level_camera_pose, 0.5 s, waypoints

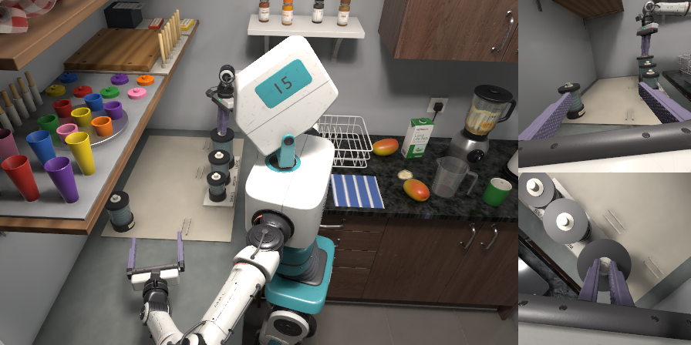R -152 896 1367, -13 99 -7, -60 -2 80, 17. L -312 918 768, -19 0 98, 98 0 19, 128. Base. Camera 1105, 1 64 77, 100 -1 0
R462724592487599493440498580017 L422729442481500598598500519128 B500500500

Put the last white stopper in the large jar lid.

R462724592489599493440499580032 L422729443481500598598500519128
